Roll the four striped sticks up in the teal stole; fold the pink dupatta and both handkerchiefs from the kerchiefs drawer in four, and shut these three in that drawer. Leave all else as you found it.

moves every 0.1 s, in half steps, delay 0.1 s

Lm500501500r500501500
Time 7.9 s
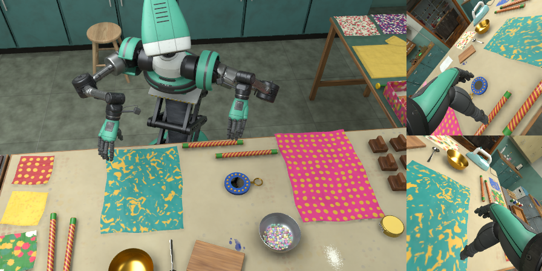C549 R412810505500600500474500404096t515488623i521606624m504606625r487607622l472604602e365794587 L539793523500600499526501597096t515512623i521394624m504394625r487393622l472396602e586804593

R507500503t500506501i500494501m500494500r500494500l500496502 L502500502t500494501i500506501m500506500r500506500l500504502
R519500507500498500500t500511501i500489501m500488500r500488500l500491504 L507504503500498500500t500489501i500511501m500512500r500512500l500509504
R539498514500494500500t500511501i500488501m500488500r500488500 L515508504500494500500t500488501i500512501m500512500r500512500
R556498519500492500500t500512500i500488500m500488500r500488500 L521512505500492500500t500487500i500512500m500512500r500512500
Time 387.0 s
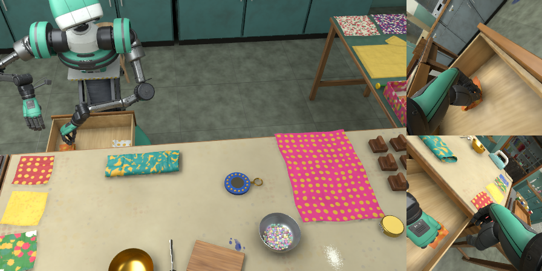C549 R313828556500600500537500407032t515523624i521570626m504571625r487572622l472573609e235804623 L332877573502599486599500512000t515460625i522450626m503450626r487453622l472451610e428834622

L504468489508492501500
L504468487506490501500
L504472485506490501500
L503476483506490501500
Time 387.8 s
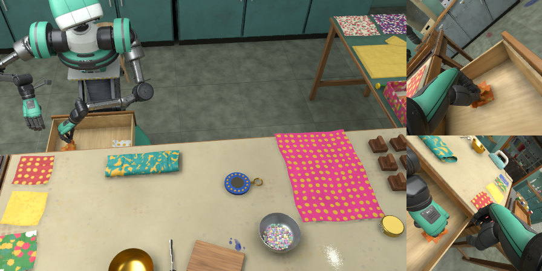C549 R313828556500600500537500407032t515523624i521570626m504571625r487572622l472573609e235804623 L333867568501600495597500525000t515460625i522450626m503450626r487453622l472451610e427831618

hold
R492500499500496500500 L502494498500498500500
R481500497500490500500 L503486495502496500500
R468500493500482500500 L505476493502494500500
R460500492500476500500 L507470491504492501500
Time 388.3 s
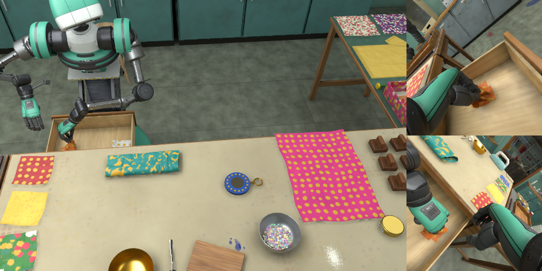C549 R311828555500600500540500408032t515523624i521570626m504571625r487572622l472573609e234802625 L334865568501600496596500526000t515460625i522450626m503450626r487453622l472451610e427831618

R456500491500474500500 L508468489504490501500
R456500489500472500500 L508464489504488501500
R460498488502472500500 L509464493504486501500
R466498489500472498500 L509464494502484502500
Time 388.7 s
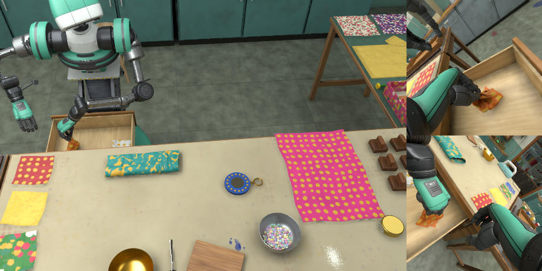C549 R302828553499600500557500418032t515523624i521570626m504571625r487572622l472573609e229792632 L335859565500600499594500533000t515460625i522450626m503450626r487453622l472451610e427829616

R474498490500472498500 L512464496502484500500
R480498491500470500500 L510462500500482500500
R485500492500470500500 L512464502500480500500
R489500492500470500500 L513464504500480500500
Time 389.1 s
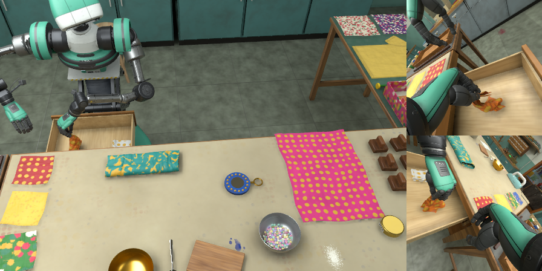C549 R296828551500600500573500432032t515523624i521570626m504571625r487572622l472573609e228790633 L337851565500600500589500545000t515460625i522450626m503450626r487453622l472451610e428828616

R491500493500470500500 L513466504500480498500
R491500493500472500500 L513468504500480498500e507490495
R491498491500472500500 L511468506500480500500
R493498491498470500500 L511470506500478500500
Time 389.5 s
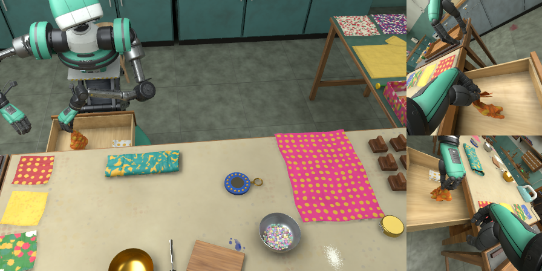C549 R293828550500600500586500449032t515523624i521570626m504571625r487572622l472573609e230795630 L340843566500600500581500558000t515460625i522450626m503450626r487453622l472451610e430826615

R494500491500470500500 L511472506502478500500
R494500491500472500500 L509472509502480500500
R496500490500474500500 L508474511500480500500
R497498492500474502500 L508476511500482498500
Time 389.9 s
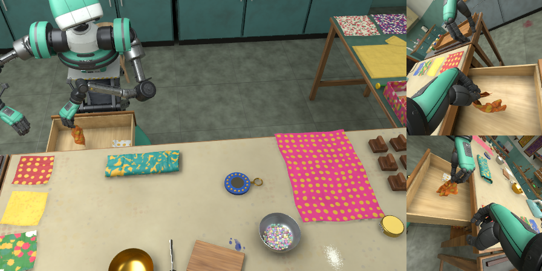C549 R292828547501600500595499469032t515523624i521570626m504571625r487572622l472573609e234801625 L343837567499600501571500570000t515460625i522450626m503450626r487453622l472451610e430826615

R499498494500480502500 L506482509500486498500
R501500496500488500500 L503488508500490500500
R500500498500494500500 L501494504
hold
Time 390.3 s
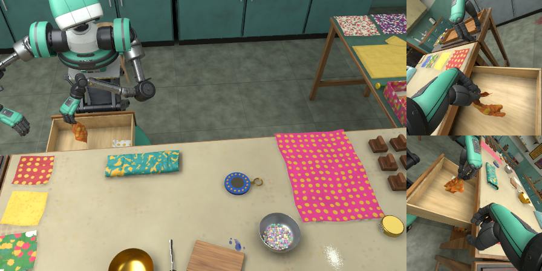C549 R291828546500600500599500484032t515523624i521570626m504571625r487572622l472573609e237803620 L344833569500600500563500578000t515460625i522450626m503450626r487453622l472451610e430825614

hold
hold
hold
hold
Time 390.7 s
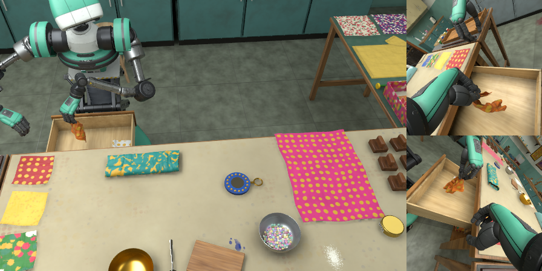C549 R291828546500600500599500485032t515523624i521570626m504571625r487572622l472573609e237803620 L344833569500600500563500578000t515460625i522450626m503450626r487453622l472451610e429825614

hold
hold
hold
hold
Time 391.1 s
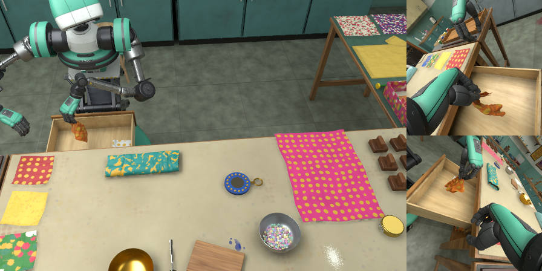C549 R291828546500600500599500485032t515523624i521570626m504571625r487572622l472573609e237803620 L344833569500600500563500578000t515460625i522450626m503450626r487453622l472451610e429825614

hold
hold
hold
hold
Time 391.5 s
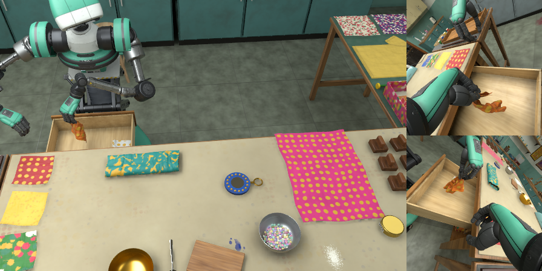C549 R291828546500600500599500485032t515523624i521570626m504571625r487572622l472573609e237803620 L344833569500600500563500578000t515460625i522450626m503450626r487453622l472451610e429825614

hold
hold
hold
hold
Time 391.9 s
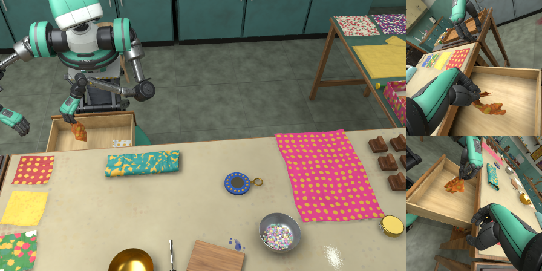C549 R291828546500600500599500485032t515523624i521570626m504571625r487572622l472573609e237803620 L344833569500600500563500578000t515460625i522450626m503450626r487453622l472451610e429825614

hold
hold
hold
hold
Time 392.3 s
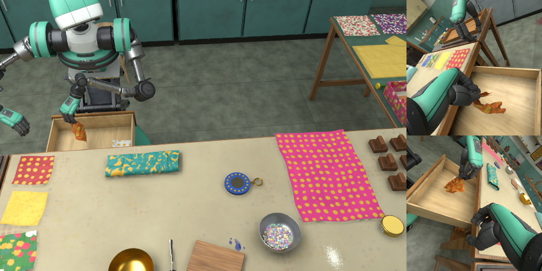C549 R291828546500600500599500485032t515523624i521570626m504571625r487572622l472573609e237803620 L344833569500600500563500578000t515460625i522450626m503450626r487453622l472451610e429825614

hold
R502500502502504500500 L502498500500498500500
R506500501504508499500 L504496499500494502500
R509498503508512497500 L506494499500490502500
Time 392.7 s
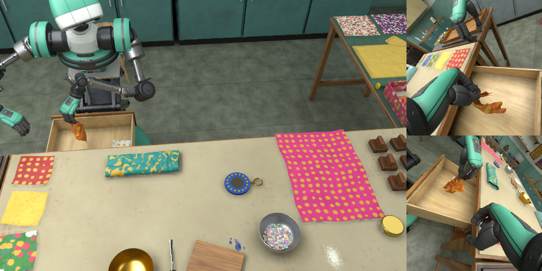C549 R292828546500600501598500483032t515523624i521570626m504571625r487572622l472573609e237803620 L344833569500600501562500579000t515460625i522450626m503450626r487453622l472451610e429825614

R511498504510516496500 L506494499500488502500
R513500504512520496500 L506492497501488504500
R515500504514522496500 L506492497501488504500
R515500504513522494500 L506492497500486502500
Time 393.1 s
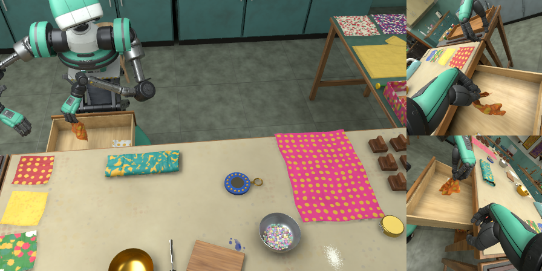C549 R294828547504600508595499470032t515523624i521570626m504571625r487572622l472573609e237803620 L345831568497600501555501584000t515460625i522450626m503450626r487453622l472451610e429826614

R515500504511520494500 L506494497500486502500
R515500504511520494500 L506494497501486504500
R515500506514522496500 L508492497501486504500
R517500505513522494500 L508492497500486502500
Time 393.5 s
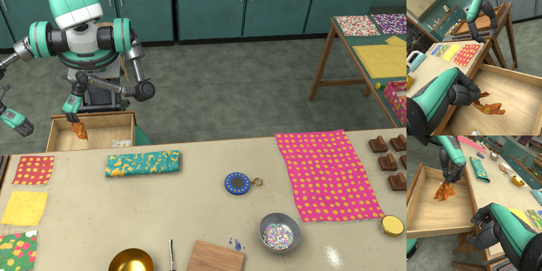C549 R298828548510598517589498455032t515523624i521570626m504571625r487572622l472573609e237804621 L346830568494600501545502589000t515460625i522450626m503450626r487453622l472451610e429826615

R517500503513520494500 L508492497500486502500
R517500503513520494500 L506492497501486504500
R517500505513520494500 L506492497501486504500
R517500505513520492500 L506494497500486502500
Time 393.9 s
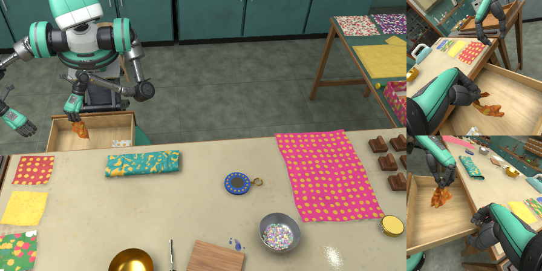C549 R302828549518595524581500442032t515523624i521570626m504571625r487572622l472573609e237804621 L348829567492600501536502593000t515460625i522450626m503450626r487453622l472451610e429826615

R519500505513520492500 L506492497500486502500
R519502505513520492500 L506492499501486504500
R519502505513520490500 L508492497501486504500
R519502505512518488500e494496511 L508494497500486502500
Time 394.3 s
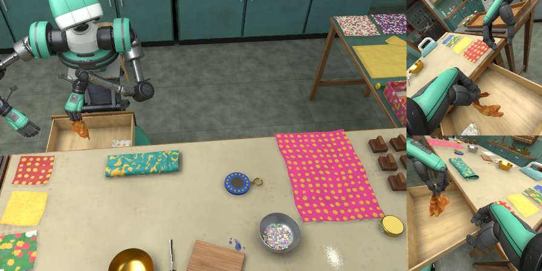C549 R306828550528591530572501430032t515523624i521570626m504571625r487572622l472573609e236805623 L349827566489599500526503597000t515460625i522450626m503450626r487453622l472451610e428827615

R519504505512518488500 L508492497500486502500
R517504507512518486500 L506492497501486504500
R519506507510518486500 L506494497503486504500
R519506505510518486500 L508492497501488504500
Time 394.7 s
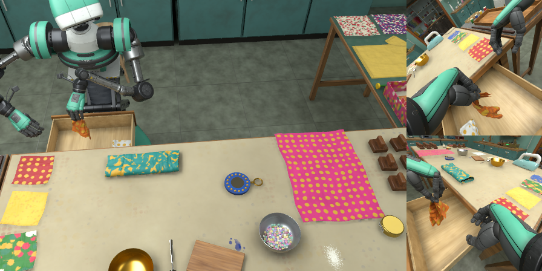C549 R311829552541585533561501421032t515523624i521570626m504571625r487572622l472573609e235805625 L350826566487599500515502599000t515460625i522450626m503450626r487453622l472451610e427827615

R519506505510518484500 L508492497500488502500
R519508507510518484500 L508494497500486502500
R519508507510516484500 L506492497501486504500
R519508505509516482500 L506492499501486504500
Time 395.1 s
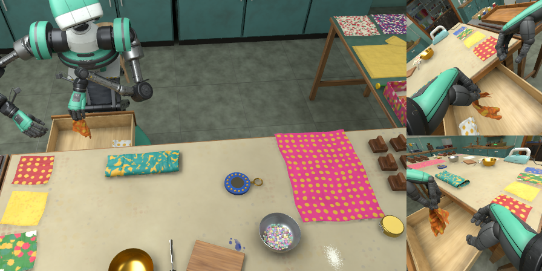C549 R316830553555577532550500414032t515523624i521570626m504571625r487572622l472573609e234805629 L352824565485599499505502600000t515460625i522450626m503450626r487453622l472451610e426827615

R519508505507516483500 L506492497500486502500
R519510507507516483500 L506492497500486502500
R521510507507516483500 L508492497501486504500
R521510507507516481500 L508492497501486504500
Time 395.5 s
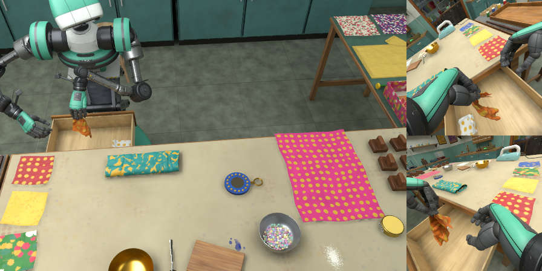C549 R320832554568567529540500408032t515523624i521570626m504571625r487572622l472573609e233806633 L353823564482598497495502600000t515460625i522450626m503450626r487453622l472451610e424827614

R521510507507516481500 L506494497501486504500e499496492
R519510507507516483500 L506494497500486502500
R519510505507514483500 L506494497502488502500e505488491
R515506504504510487500 L504494499502492502500
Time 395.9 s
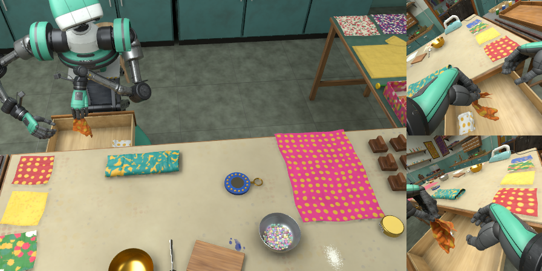C549 R325834555580556524529500404032t515523624i521570626m504571625r487572622l472573609e233809637 L354821563480598496484501599000t515460625i522450626m503450626r487453622l472451610e424827613

R511504504503506491500 L504496499500494502500e511488492
R505502503501504496500 Le509492494
hold
hold
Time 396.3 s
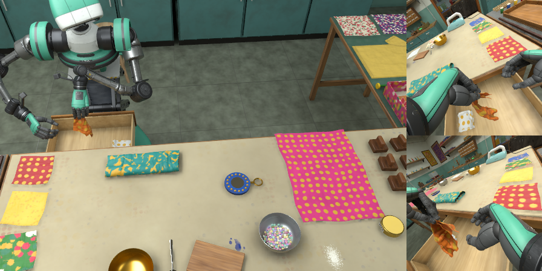C549 R327834555584550521524500403032t515523624i521570626m504571625r487572622l472573609e233810638 L355821563479598496481500598000t515460625i522450626m503450626r487453622l472451610e426824612

R500500500
hold
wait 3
R504502501t500501500i500498500m500498500r500498500l500498500
R511504502500502500500t500504500i500495500m500495500r500495500l500495500
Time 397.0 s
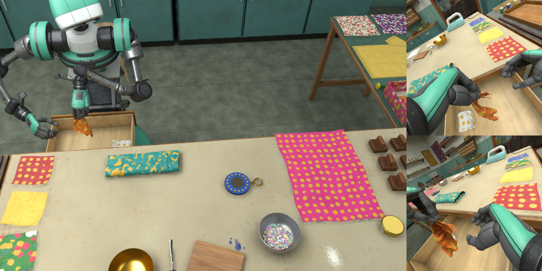C549 R327835555584550521524500403032t515523624i521570626m504571625r487572622l472573609e233810638 L355821563479598496481500598000t515460625i522450626m503450626r487453622l472451610e426824612

R517508503500504500500
R521512505500504500500t500501500i500499500m500499500
R525512504500504500500t500505499i500497499m500499499
R527512504500504500500t500499500i500499500m500499500
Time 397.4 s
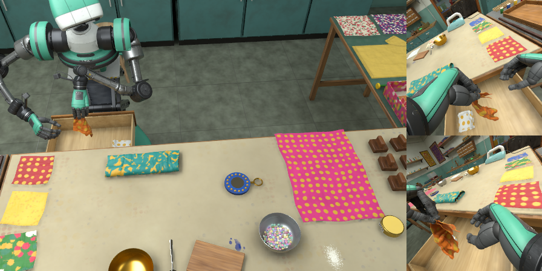C549 R331836556584550519522500403025t515527624i521566626m504566625r488567622l472569609e234811638 L355821563479598496481500598000t515460625i522450626m503450626r487453622l472451610e426824612

R527510504500504500500t500503500i500497500
R527510506t501506499i500496499m500498500
R529508505500502500500t500500501i500501500m500500501
R529508505m500501500
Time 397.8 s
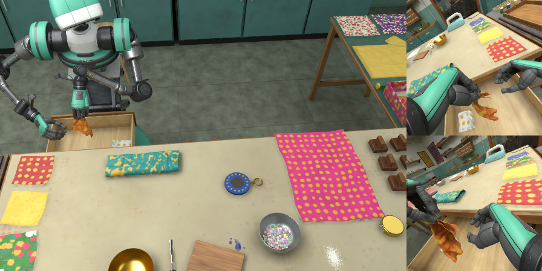C549 R337839557585550517520500402019t515530624i521563625m504565625r488567622l472569609e236814636 L355821563479598496481500598000t515460625i522450626m503450626r487453622l472451610e426824612

R529508504m500501500
R529508505
R527506504
R525504504
